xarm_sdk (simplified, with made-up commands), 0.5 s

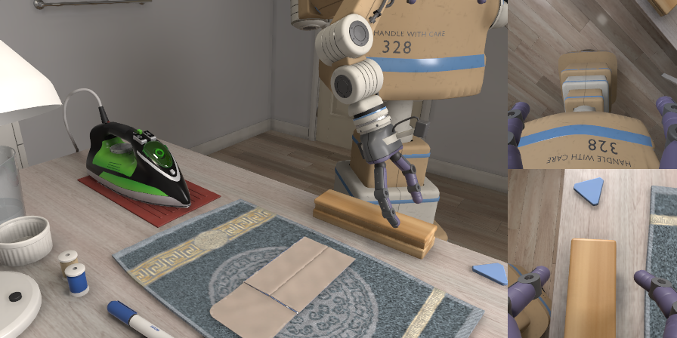R 552 -201 822, 35 35 -87, 71 -70 0, 87, tips 0 -52 146, 0 51 147. L 280 -48 1154, 0 0 -100, 0 -100 0, 126, tips 0 75 146, 0 -74 147. Camera 1166 -524 1184, -91 8 -41, 9 100 0
right.set_servo_cartesian([552.2, -201.0, 822.3, 179.9, -30.0, 45.4])
right.set_gripper_position(586)
right.move_thumb(0.0, -52.1, 146.1)
right.move_index(0.0, 51.5, 146.6)
left.set_servo_cartesian([279.6, -47.6, 1153.7, -179.9, 0.1, 0.0])
left.set_gripper_position(850)
left.move_thumb(0.0, 74.6, 146.0)
left.move_index(0.0, -74.1, 146.5)

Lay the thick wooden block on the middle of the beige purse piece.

right.set_servo_cartesian([535.6, -218.5, 820.1, 179.9, -30.0, 45.4])
right.set_gripper_position(569)
right.move_thumb(0.0, -49.1, 146.1)
right.move_index(0.0, 50.5, 146.6)
left.set_servo_cartesian([279.5, -47.9, 1153.7, -179.8, 0.2, 0.0])
